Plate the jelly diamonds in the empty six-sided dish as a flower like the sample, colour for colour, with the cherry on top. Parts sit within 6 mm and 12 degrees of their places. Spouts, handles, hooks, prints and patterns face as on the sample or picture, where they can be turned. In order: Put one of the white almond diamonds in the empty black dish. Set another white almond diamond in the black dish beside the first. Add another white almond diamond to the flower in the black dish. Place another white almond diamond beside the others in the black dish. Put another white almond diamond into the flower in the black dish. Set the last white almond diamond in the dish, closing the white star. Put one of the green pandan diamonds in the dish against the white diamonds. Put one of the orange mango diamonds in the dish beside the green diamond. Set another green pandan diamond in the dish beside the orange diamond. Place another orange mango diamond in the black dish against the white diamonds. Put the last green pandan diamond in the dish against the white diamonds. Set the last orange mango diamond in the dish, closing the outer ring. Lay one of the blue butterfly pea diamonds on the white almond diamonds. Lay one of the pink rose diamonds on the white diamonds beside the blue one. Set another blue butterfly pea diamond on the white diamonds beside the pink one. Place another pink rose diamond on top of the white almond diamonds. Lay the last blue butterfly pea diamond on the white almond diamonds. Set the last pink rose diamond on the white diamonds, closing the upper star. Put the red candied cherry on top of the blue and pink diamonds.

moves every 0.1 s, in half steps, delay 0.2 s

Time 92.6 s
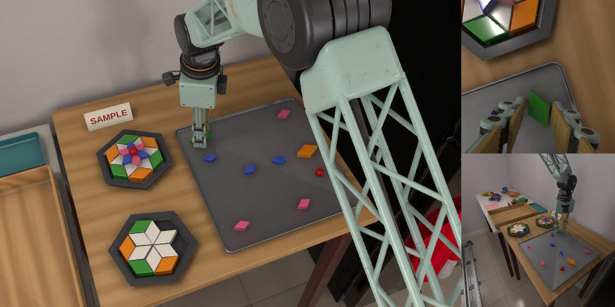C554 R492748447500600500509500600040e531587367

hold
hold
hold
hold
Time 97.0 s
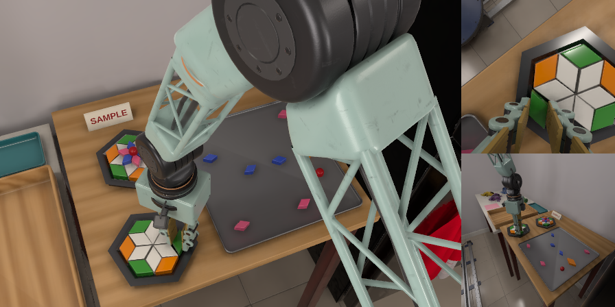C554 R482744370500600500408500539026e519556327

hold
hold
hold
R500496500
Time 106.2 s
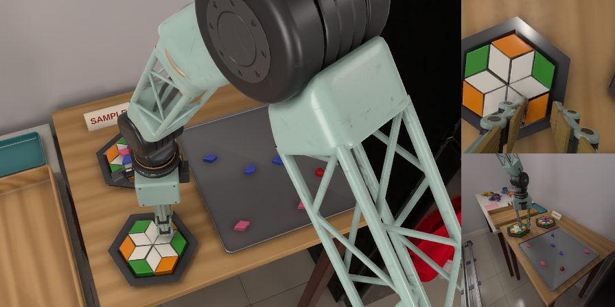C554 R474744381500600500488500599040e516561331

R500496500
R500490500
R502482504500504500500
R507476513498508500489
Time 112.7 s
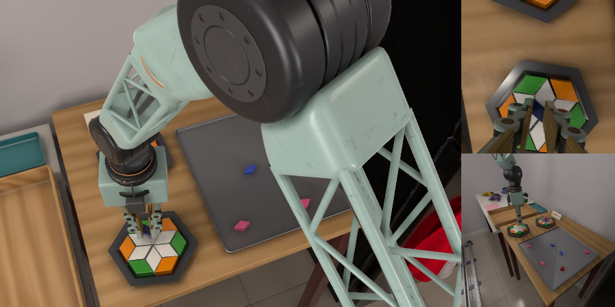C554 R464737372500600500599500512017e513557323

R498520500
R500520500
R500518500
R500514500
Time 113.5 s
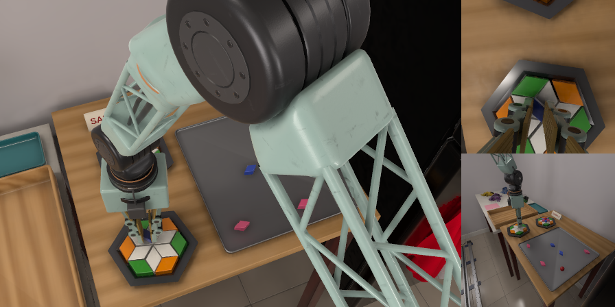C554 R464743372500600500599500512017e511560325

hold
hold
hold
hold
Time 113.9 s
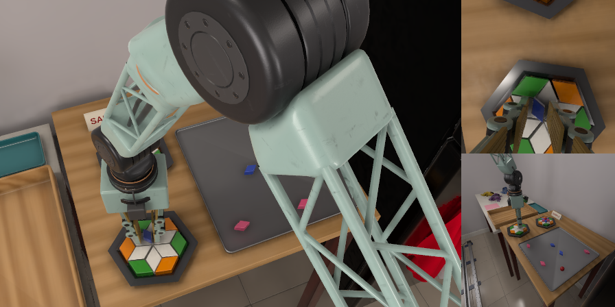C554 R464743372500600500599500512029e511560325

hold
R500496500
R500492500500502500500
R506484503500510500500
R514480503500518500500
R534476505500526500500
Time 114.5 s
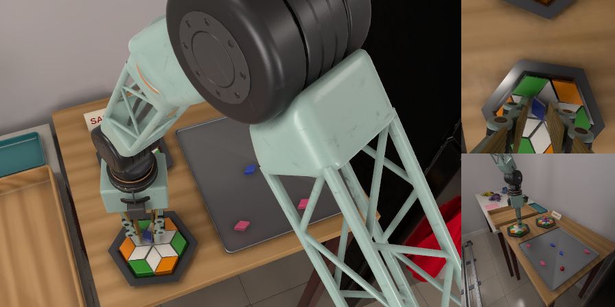C554 R464742372500600500599500512029e511560325

R556478508500532500500
R577482514500532500500
R591488515498532498500
R597496516498532498500
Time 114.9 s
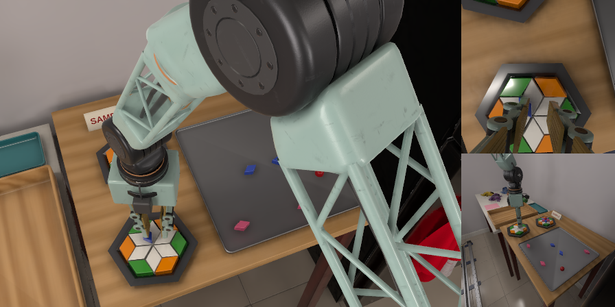C554 R471738373499600501600501493029e517556324

R597502518500532498500
R597506516500532498500
R595512516500534498500
R589516515500534496500
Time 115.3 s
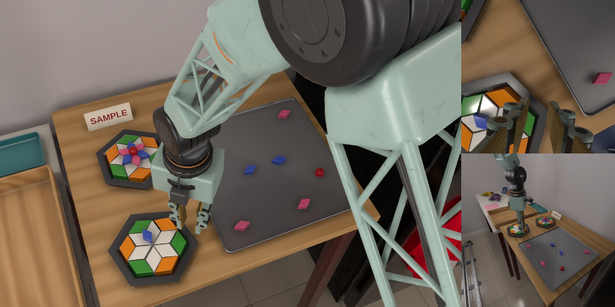C554 R491736377499600500595501470029e529551327

R579518514500532496500
R559518510500526496500
R544516506500522496500
R524512504500514496500
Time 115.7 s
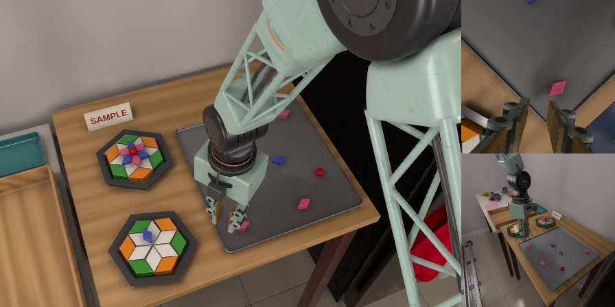C554 R510739380499600500585501447029e539550332

R512510503
hold
R500502500500500498500
hold
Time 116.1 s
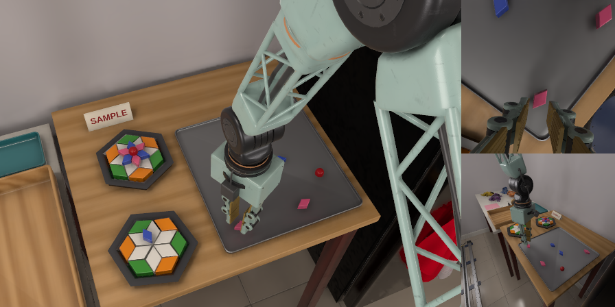C554 R516742381499600500579501438029e541551335

hold
R500508500500504500500
R500516500500506500500
R500522500500506500500
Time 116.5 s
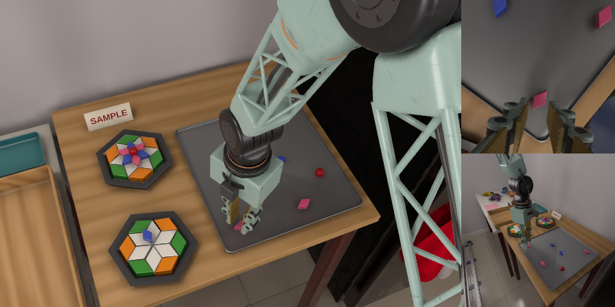C554 R516742381500600500578500438029e541551335

R500522500
R500520500
R500516500
R500508500
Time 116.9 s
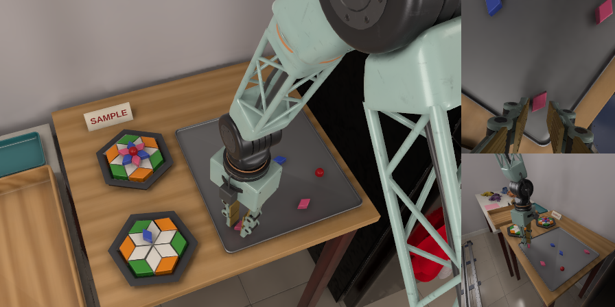C554 R516746381500600500576500435029e539554338

hold
R500500500
R500500500500500500487
hold
hold
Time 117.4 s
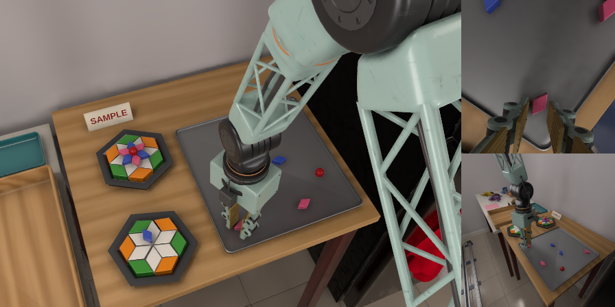C554 R516748381500600500576500435029e539556340

hold
hold
hold
hold
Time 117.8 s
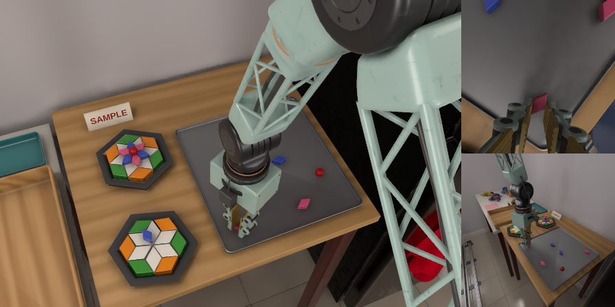C554 R516749381500600500576500435018e539556340

hold
R500492500
R500482500
R494470497500502500500
R484460496500506500500
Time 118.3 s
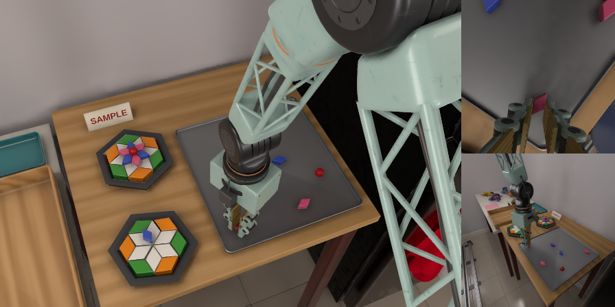C554 R516748381500600500576500435017e539555339

R463454490500508500500
R440454482500508500500
R416468475498508500500
R402478472498508500500
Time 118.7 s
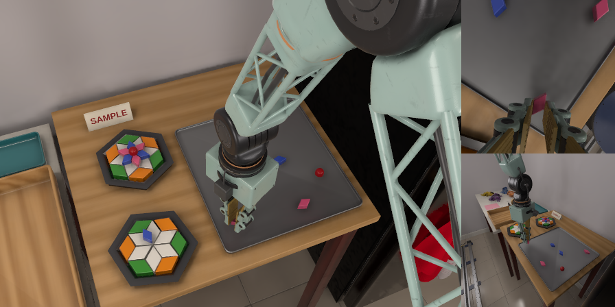C554 R513740380500600501574500432017e539550333

R396490471500508502500
R395498469500510502500
R394504471500510502500
R394506471498510504500
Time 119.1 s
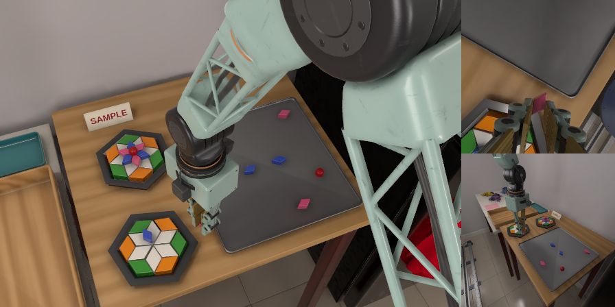C554 R493734374501600501569500428017e530549325

R402506472498508504500
R416508475500508504500
R434510481500508504500
R453508485500506504500
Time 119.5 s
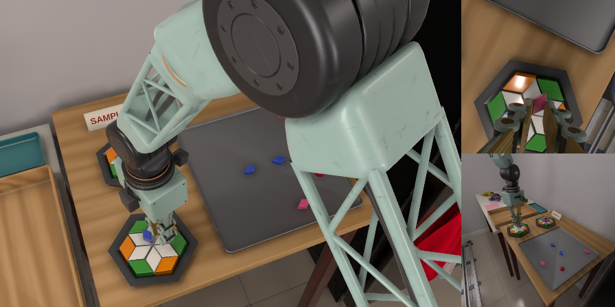C554 R471735368502600500564499423017e517553320

R473506493
R488504497500502504500
R498502500
hold
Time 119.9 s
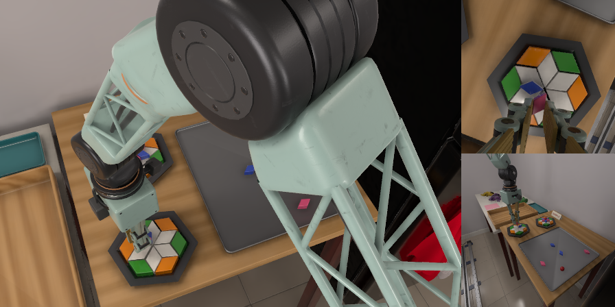C554 R460737365502600501561499420017e510556318

hold
hold
R498508502
R498516504
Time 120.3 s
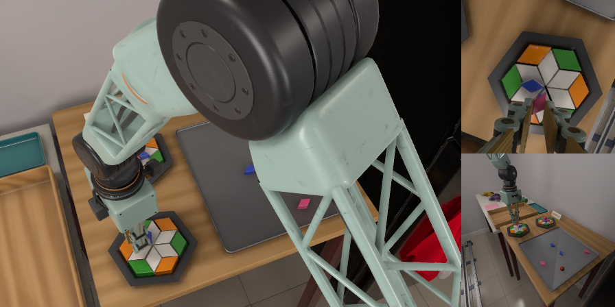C554 R460737365500600500560500420017e510556318

R498522504
R500520502
R502518502
R502514502
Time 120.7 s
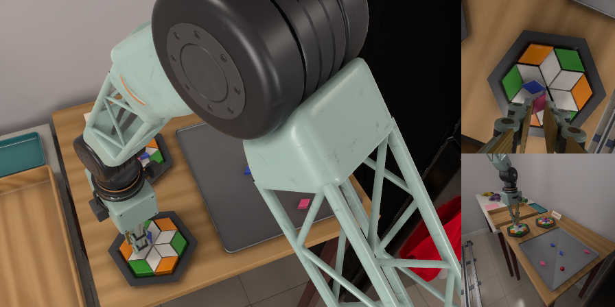C554 R459740366500600500560500420017e509558320

R502506502
R500502502500500500512
hold
hold
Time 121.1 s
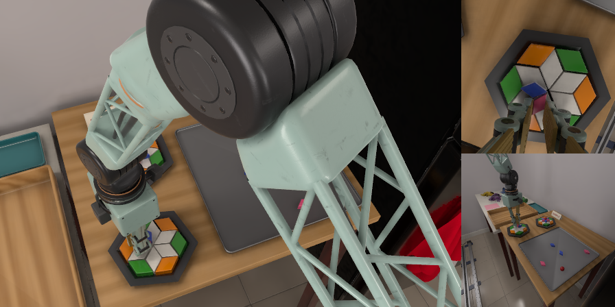C554 R460743366500600500560500420017e508560321

hold
hold
hold
R500496500
R502492500500498500500
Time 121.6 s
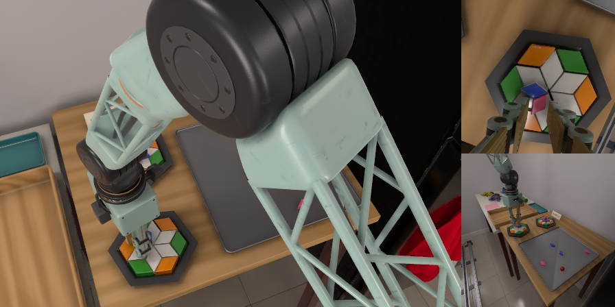C554 R460743366500600500560500420029e508560322

R506484503500494500500
R513480509500490500500
R530478525500486500500
R548480543500484500500
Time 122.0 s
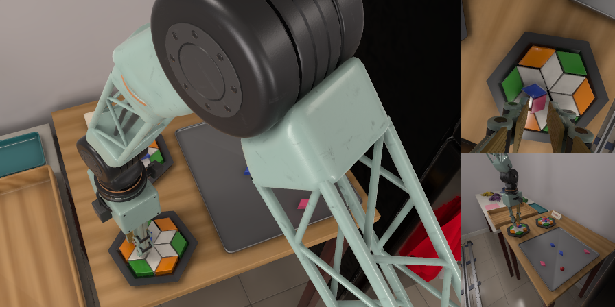C554 R460740367500600500562500422029e509559321

R566484559498484500500
R577488568498484500500
R583494573500482500500
R585498573502482498500
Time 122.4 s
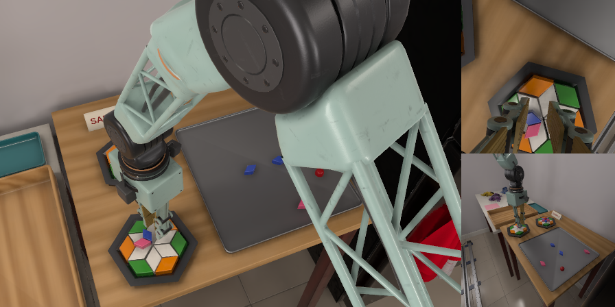C554 R472736376500600500571500430029e517556325

R585502573502484498500
R585502573502484498500
R585502573502484498500
R583502573502482496500
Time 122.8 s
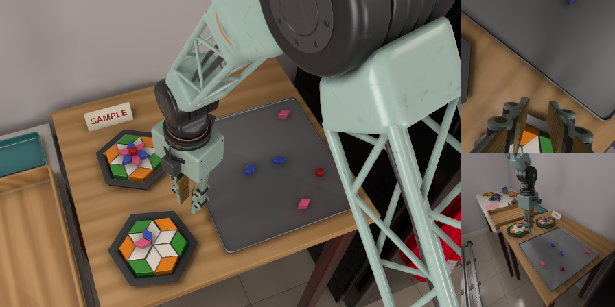C554 R490736392499600499580501440029e528556334

R583506573502482496500
R583512571502484496500
R578518566502484498500
R566520559502484498500
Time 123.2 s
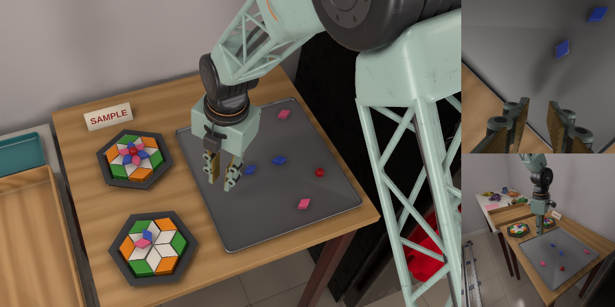C554 R508737408499600499587500451029e539558343

R552518545504486496500
R537518534504488496500
R520514518
R509508509502498498500
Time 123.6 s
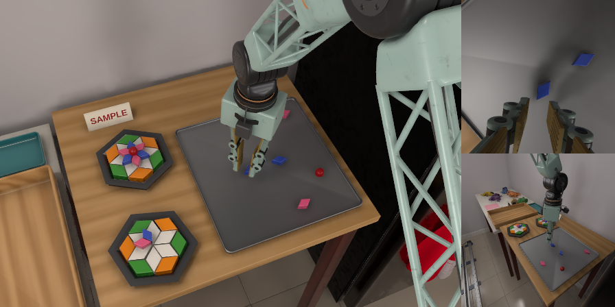C554 R521741419499600499592501461029e548562352

R502502502
R500502500
hold
hold
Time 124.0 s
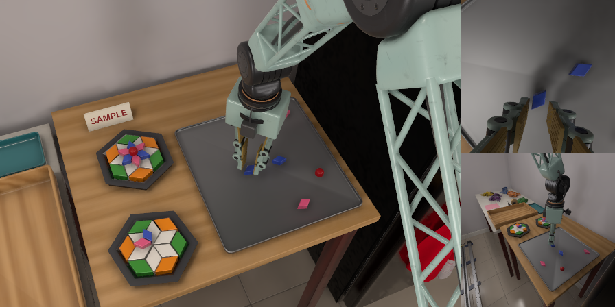C554 R523742421499600500593500463029e549564354

R498508500500498500500
R498516500
R500522502
R500524500
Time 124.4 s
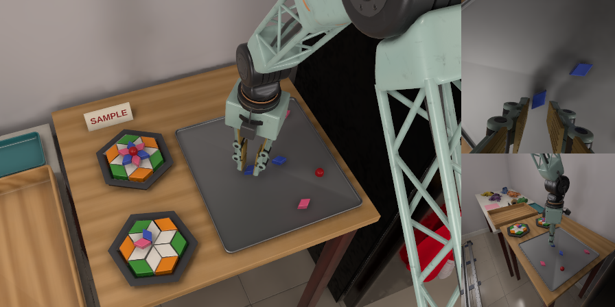C554 R523743421500600500593500464029e549564354

R500520500
R500514500
R500506500
R500504500
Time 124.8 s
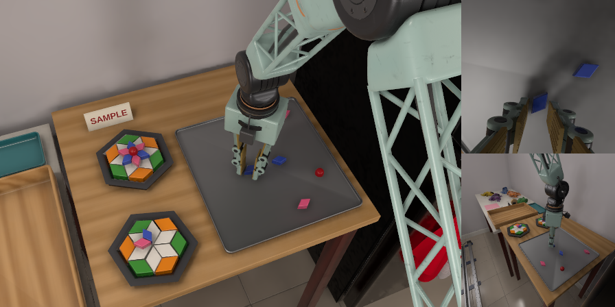C554 R523748421500600500593500464029e548567357

hold
R500500500500500500486
hold
hold
hold
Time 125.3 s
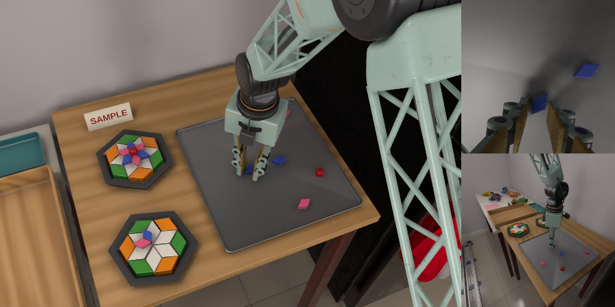C554 R523749421500600500593500464029e547568357

hold
hold
hold
hold
